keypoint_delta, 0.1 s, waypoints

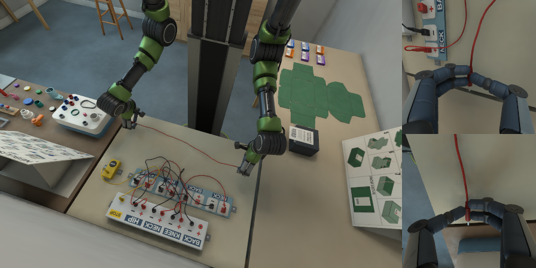R -289 782 527, 0 100 0, -26 0 -96, 4, tips 0 -14 128, 12 7 130, -12 8 130. L 213 732 278, -26 92 -29, 30 36 88, 0, tips 0 10 126, 12 -7 130, -12 -7 130. Base. Camera 810, 5 85 52, 100 -6 0

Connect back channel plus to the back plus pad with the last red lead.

R500500500500499495502499504t500503498i500497499m500497499 L500501501502501503499498495t500487494i500517485m500517488 B500500500
